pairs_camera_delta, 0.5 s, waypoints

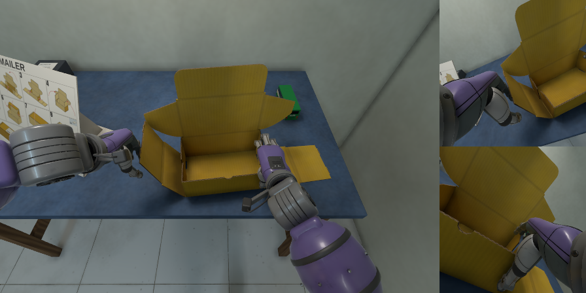R 115 50 614, -1 21 98, -3 -98 21, 96, tips 14 -13 122, 21 109 122, 4 118 119, -12 108 121. L -187 42 500, 19 59 78, 12 78 -62, 18, tips 15 -23 124, 15 -69 125, 6 -44 74, -10 -40 66. Base. Head 0 52. Camera 584, 0 -62 -79

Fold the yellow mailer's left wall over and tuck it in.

R: position x=+0 y=+3 z=+3 rotation rx=-0.8 ry=-0.1 rz=+0.1 thumb thumb_x=+1 thumb_y=+1 thumb_z=+0 index index_x=+0 index_y=+1 index_z=+0 middle middle_x=+0 middle_y=-7 middle_z=+2 ring ring_x=+0 ring_y=+0 ring_z=+0 | L: position x=+44 y=-4 z=-7 rotation rx=-0.6 ry=-4.1 rz=+3.1 grip=+1 thumb thumb_x=+0 thumb_y=+0 thumb_z=+0 index index_x=+0 index_y=-1 index_z=+0 middle middle_x=+0 middle_y=+0 middle_z=+0 ring ring_x=+0 ring_y=+0 ring_z=+0 | base forward=+0 left=+0 turn_left=+0.0
